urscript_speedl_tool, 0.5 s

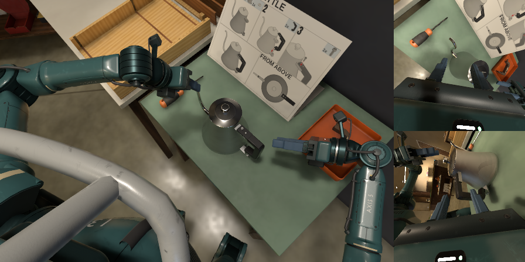R 156 630 230, -91 27 30, 38 83 41, 51. L -90 563 378, 36 88 31, 93 -29 -25, 56. Base. Camera 782, -10 91 40, 99 11 0

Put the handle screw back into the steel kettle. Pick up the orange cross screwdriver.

speedl(in_tool([-0.030, -0.048, -0.010, -0.81, -0.05, -1.05]), a=5) # right
rq_move(125) # right
speedl(in_tool([0.016, -0.235, 0.105, -0.25, 0.70, 1.07]), a=5) # left
rq_move(117) # left
set_base([0.000, 0.000, 0.000])
